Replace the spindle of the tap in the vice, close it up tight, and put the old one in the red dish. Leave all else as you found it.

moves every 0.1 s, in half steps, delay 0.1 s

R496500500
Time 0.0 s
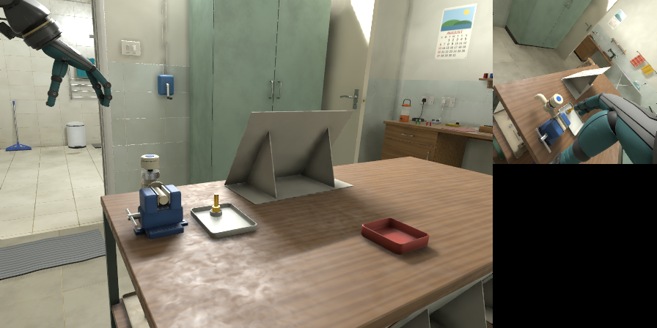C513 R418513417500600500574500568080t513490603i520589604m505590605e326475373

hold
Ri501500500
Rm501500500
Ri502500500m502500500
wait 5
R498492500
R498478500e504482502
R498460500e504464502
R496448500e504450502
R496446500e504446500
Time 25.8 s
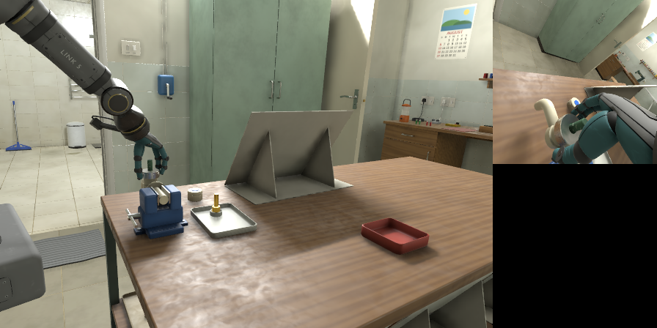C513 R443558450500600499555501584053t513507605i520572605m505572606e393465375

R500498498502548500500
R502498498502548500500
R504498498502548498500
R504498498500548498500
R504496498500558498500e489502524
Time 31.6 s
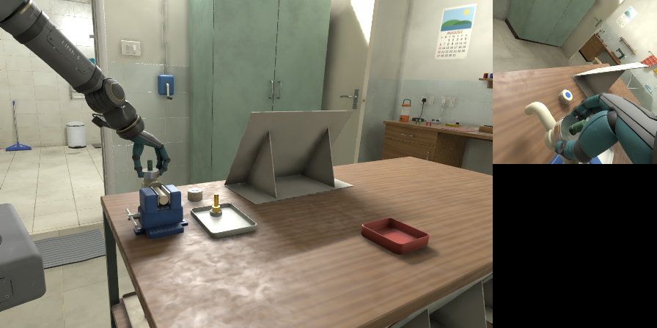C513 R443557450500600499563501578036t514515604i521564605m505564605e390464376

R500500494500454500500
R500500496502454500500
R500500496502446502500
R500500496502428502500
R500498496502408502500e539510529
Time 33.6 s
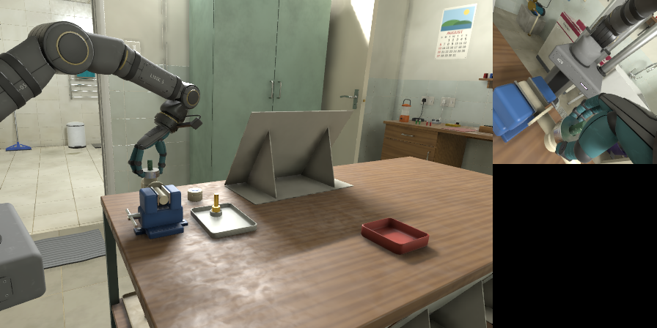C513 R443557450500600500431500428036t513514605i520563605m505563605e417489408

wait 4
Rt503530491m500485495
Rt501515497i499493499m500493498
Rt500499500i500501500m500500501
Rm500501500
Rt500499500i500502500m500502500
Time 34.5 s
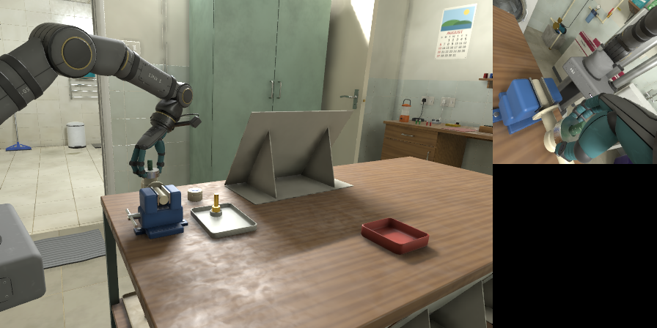C513 R443557450500600500440500420040t513511605i520564605m505564606e418490407

Rt500499500i500502500m500502500
Rt500498500i500503500m500503500
Rt500492499i500508500m500508499
Rt500494499i500506500m500506499
Rt500497500
Rm500501500
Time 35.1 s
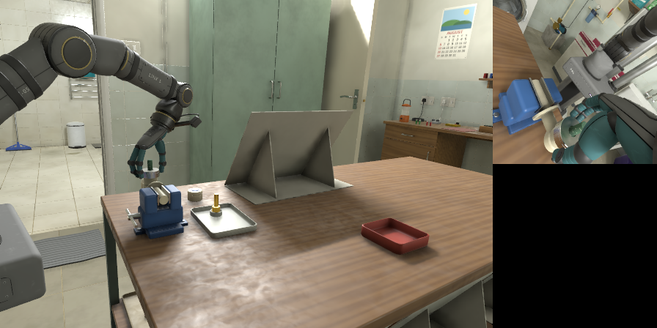C513 R443557450500600500440500420054t513505604i520572605m505572605e418490407

R500500498500516500500
R500500498500544500500
R500500498500580500500
R500498498502612500500
R500498496502632500500
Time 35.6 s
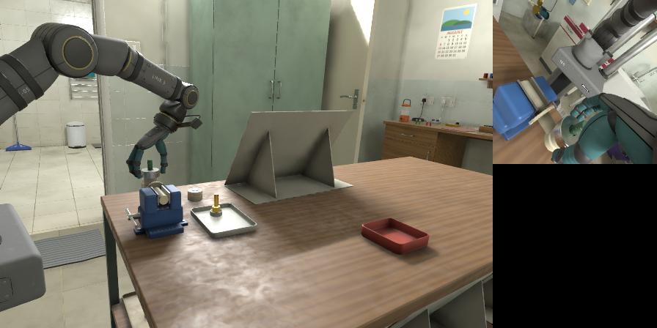C513 R443558450501600500416501446053t513506605i520572605m505572605e420489405

R500496496502642502500
R500498496500648502500
R500498498500650502500
R500498498500650502500
R500496498502650502500
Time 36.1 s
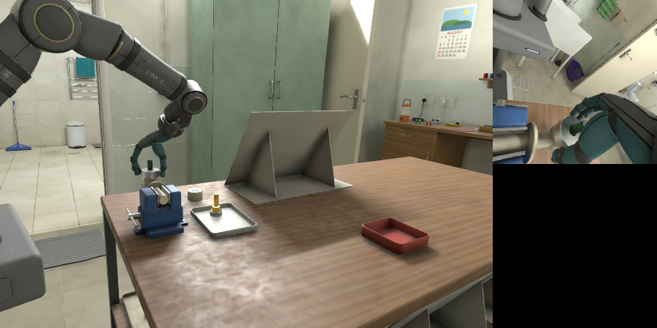C513 R443557450501600499410501543053t513506605i520572605m505572605e417478392

R502498496502650500500
R502498494502650500500
R502498494502648500500
R500498494500648500500
R500498494500628500500
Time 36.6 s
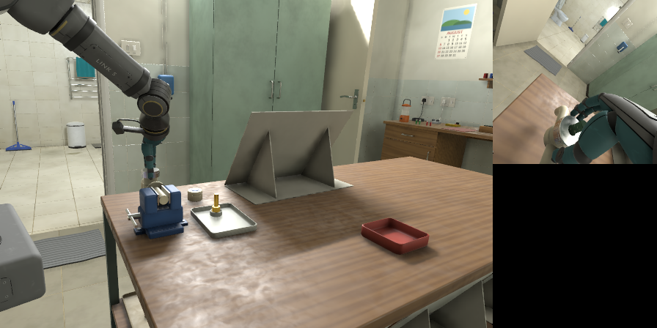C513 R443557450499600499502501600053t513506605i520572605m505572605e401467379

R500498494502598498500
R500498496502570498500
R500498498502554498500
R500498498500548498500
R500498498500546500500
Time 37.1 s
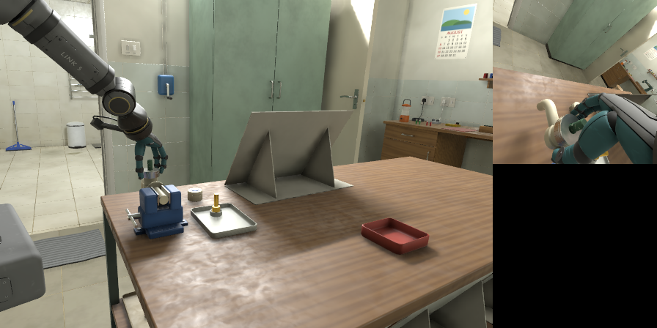C513 R443557450500600499546501589053t513506605i520572605m505572605e393465375

R498498498502546500500
R500500498502546500500
R500500498502548500500
R502498498502548498500
R504496498500550498500
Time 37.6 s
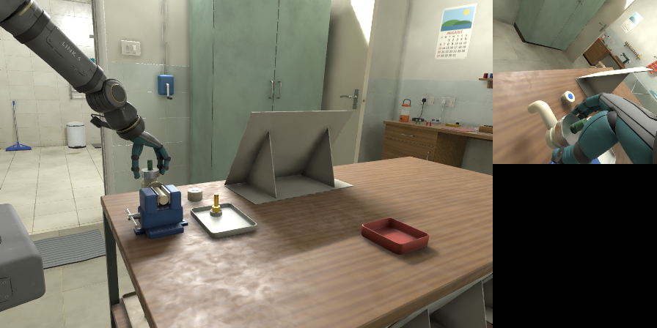C513 R442558450499600500571501570053t513506605i520572605m505572605e391465376

R504496498500550498500
R504496498500556498500
R502498500502584498500e491506544
R502496500502614498500
R502496500502636498500
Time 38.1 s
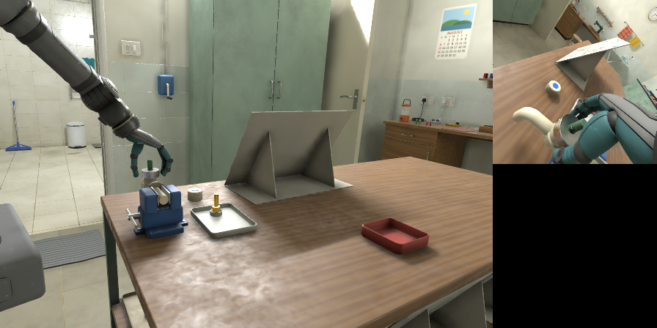C513 R443557450499600500596501528053t513506605i520572605m505572605e390465381

R500496498500644498500
R498498496500648500500
R496500496498648500500
R496502496500648500500
R496502498500648502500
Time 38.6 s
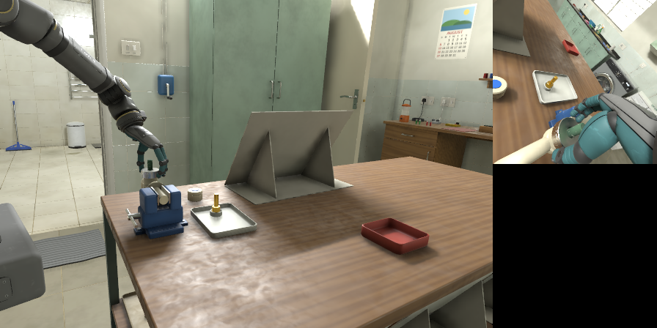C513 R443557450501600501566500425053t513506605i520572605m505572605e391474402

R496502498500648502500
R496500498500648502500
R498500498500648502500
R498500498500642502500
R500500498500626502500
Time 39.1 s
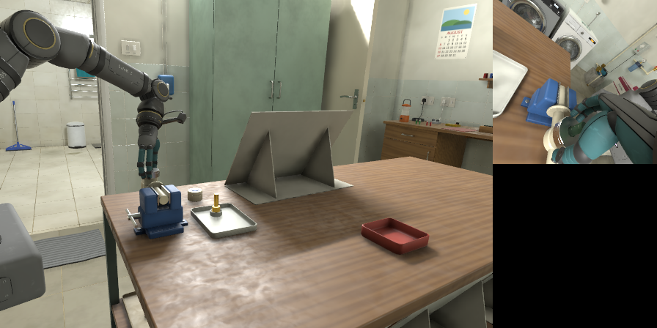C513 R443557450501600500471500404053t513506605i520572605m505572605e401488415

R500502498500606504500e530538519
R500502496500592504500e493548536
R500500498502572502500e471550541
R500496500
hold
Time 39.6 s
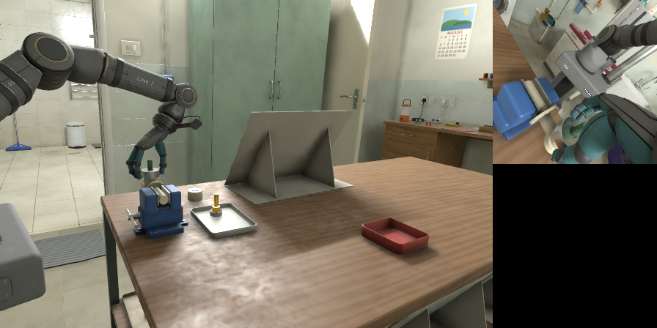C513 R443558450500600499427499432053t513506605i520572605m505572605e401496421

R502496498502506500500
hold
hold
Rt500503500i500497500m500497500
Rt500505500i500495500m500495500
Ri500495500m500495500
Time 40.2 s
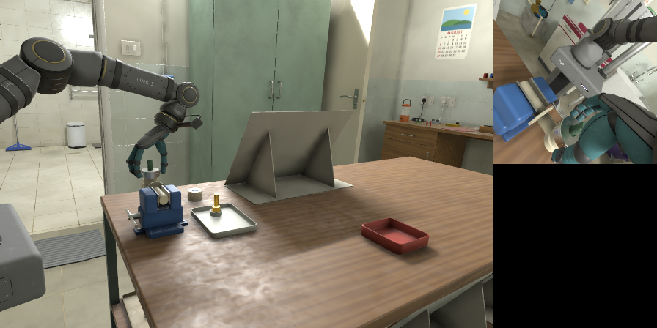C513 R443557450500600500425500434051t513507605i520571605m505571605e401497421

Rt500505500i500495500m500495500
Rt500504500i500495500m500495500
Rt500504500i500495500m500495500
Rt499499500i500495500m501500500
Rt500505500i500498500m500498500
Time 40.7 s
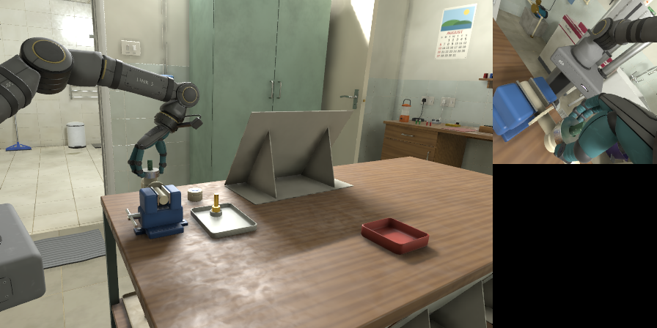C513 R443557450500600500425500434037t513514605i520563605m505564605e401497421

Rt501518497i499493499m500492498
R500500498t502529492i498487497m499486496
R500500498500496500500t502531491i498485496m499485495
R498498498500472500500t502531490i498483496m499483495
R498498498500442500500
R498498498500406500500
R498498498500380500500
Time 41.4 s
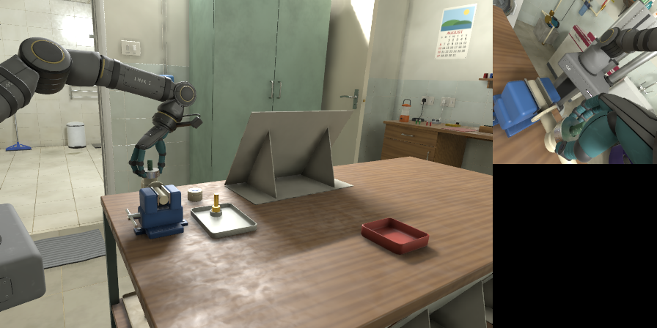C513 R443557450500600500451500413036t514514605i519563605m504563605e398496421

R498498498500362500500
R498498498500354500500e411452474
R498498498500352500500
R498498496498350498500
R498498496498350498500
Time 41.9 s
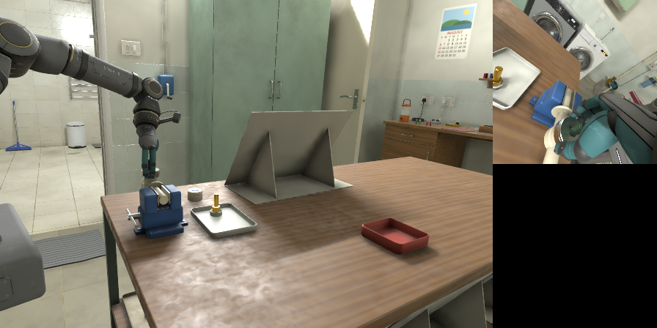C513 R443557450500600501547501412036t515514605i519562605m504562605e382486416

R498498496498350498500
R498498496500350500500t499532490m501486495
R498498496500350500500
R498500494500350500500
R498500494500354500500
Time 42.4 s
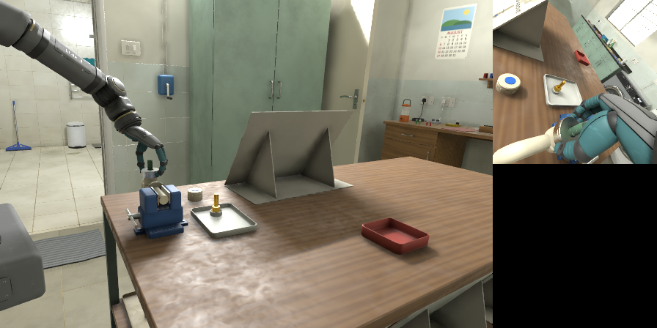C513 R443557450500600500599500486036t515513605i520561605m505562605e379470394

R496500494500368500500
R496500494500382500500
R496500494500396500500
R498500492500414500500
R500500492500430500500
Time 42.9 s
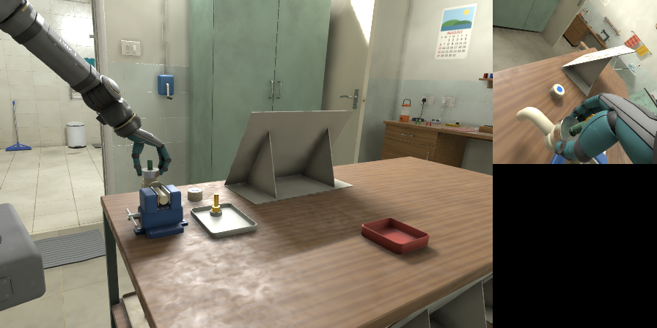C513 R443557450499600500578501562036t514515605i520563605m506564605e388465378

R500500492502444498500
R502500492502448498500
R502500492500450500500
R502500492500448500500
R502500494500436500500
